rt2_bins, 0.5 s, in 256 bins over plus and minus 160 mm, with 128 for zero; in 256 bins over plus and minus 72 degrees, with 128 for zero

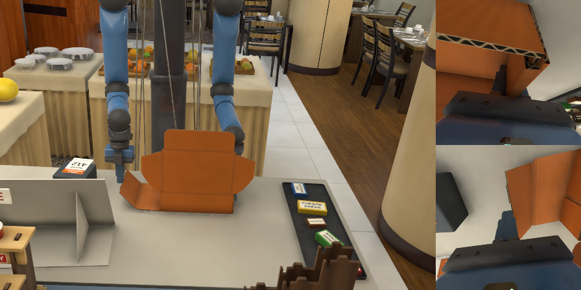R 433 -186 855, 6 -1 -100, 11 99 -1, 0. L 492 208 804, 42 -4 -91, 11 99 0, 14. Base. Camera 1761 -70 1643, -89 15 -44, 14 99 6

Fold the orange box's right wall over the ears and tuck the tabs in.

0 130 105 91 126 108 128 255 128 128 128 128 128 128 225 128 128 128
